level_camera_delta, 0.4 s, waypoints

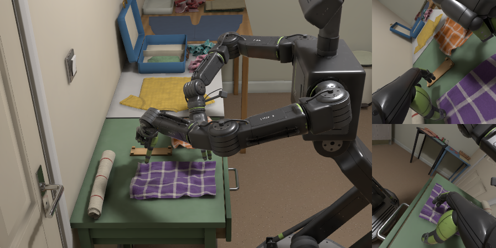R 44 987 1534, 13 99 -1, -1 -1 -100, 80, tips 15 -1 124, 24 94 125, 7 94 125, -10 40 66, -21 39 59. L -169 987 1525, -24 97 0, 1 0 -100, 80, tips 15 1 124, 24 -94 125, 6 -94 126, -10 -40 66, -21 -39 59. Base. Camera 1828, -2 50 87, 100 3 0

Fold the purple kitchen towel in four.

R477478514499549498501t500500500i500500500m500500500r500500500l501500500 L516482419510453489499t500500500i500500500m500500500r500500500l500500500 B500500500
